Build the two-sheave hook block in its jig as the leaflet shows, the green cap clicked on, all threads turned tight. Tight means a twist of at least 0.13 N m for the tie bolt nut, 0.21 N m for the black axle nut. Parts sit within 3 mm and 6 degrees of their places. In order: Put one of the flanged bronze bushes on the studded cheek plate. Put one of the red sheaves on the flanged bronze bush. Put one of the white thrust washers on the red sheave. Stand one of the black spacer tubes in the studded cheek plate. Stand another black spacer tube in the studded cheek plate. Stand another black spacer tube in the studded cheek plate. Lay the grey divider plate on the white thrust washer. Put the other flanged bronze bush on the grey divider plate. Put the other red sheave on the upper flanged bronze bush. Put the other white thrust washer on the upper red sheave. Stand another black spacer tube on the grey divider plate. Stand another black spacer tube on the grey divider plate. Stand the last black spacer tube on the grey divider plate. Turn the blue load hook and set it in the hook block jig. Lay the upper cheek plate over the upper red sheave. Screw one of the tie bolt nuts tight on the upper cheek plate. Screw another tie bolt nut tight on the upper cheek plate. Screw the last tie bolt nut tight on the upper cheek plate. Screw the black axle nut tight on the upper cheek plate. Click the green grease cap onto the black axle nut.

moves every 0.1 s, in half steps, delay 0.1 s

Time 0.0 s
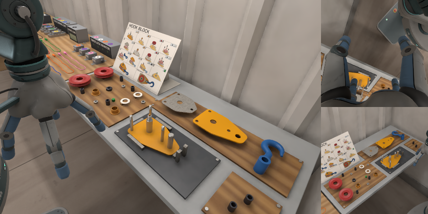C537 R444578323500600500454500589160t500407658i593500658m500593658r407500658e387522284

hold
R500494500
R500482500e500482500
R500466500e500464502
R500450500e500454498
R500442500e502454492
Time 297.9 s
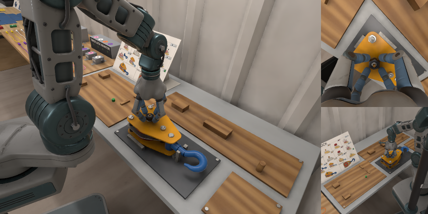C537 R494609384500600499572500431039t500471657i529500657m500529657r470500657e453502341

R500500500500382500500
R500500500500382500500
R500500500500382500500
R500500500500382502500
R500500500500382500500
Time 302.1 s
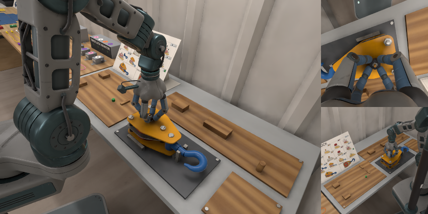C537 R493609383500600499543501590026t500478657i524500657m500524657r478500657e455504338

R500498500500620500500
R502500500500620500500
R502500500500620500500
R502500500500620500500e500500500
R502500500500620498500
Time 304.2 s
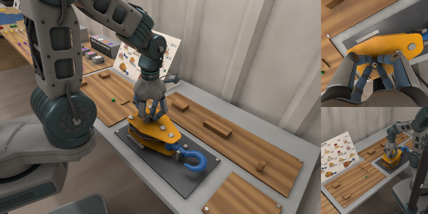C537 R493609384500600500457500410029t500477658i525500657m500525658r477500658e451502343

R502500496500444500500t500493499i506500500m500507500r493500500
R500500498500404500500t500493499i504500500m500505500
R500500500500386500500m500502500
R500500500500382500500t500499500
R500500500500382500500
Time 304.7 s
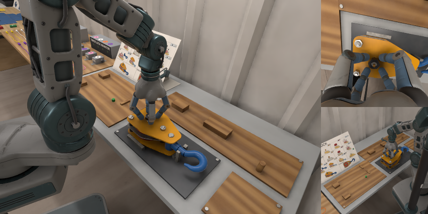C537 R494609383500600500526500403043t500469657i530500657m500530657r470500658e452502342

R500500500500382500500
R500500500498384500500
R500500500498384500500
R500498500500382500500
R500500500500382502500
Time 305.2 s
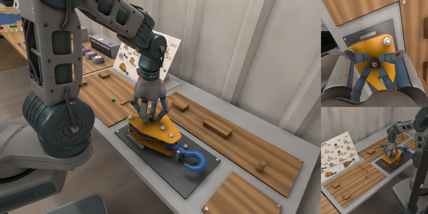C537 R493609384500600499597500477042t500469657i530500657m500530657r469500658e454502340

R500500500500382502500
R500500502500384500500
R500500500500384500500
R500500500500382500500
R500500500500382500500e504506490
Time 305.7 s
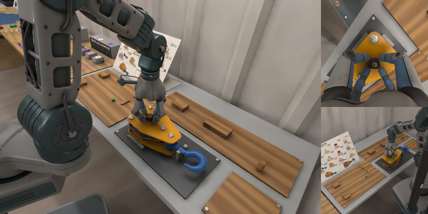C537 R493609384500600500567500574042t500469657i530500657m500530657r469500658e455503339

R500500500500382500500
R500500498500384500500
R500500500500384500500
R500500500500382500500
R500498500500382500500
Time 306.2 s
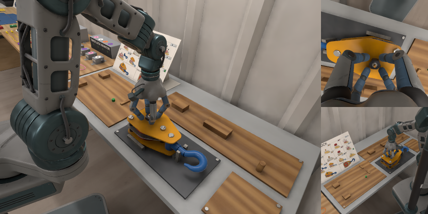C537 R493609383500600500467500594042t500469657i530500657m500530657r469500658e455504337

R500500500500384500500
R500500500500384500500
R500500500500382500500
R500500500500390500500
R500500500500430498500
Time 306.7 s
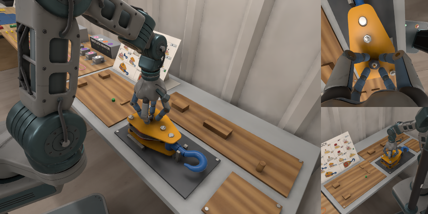C537 R493609384500600500401500516042t500469657i530500657m500530657r469500658e456505336

R500500500500474498500
R500500500500496500500
hold
hold
Rt500504500i496500500m500495500r506500499
hold
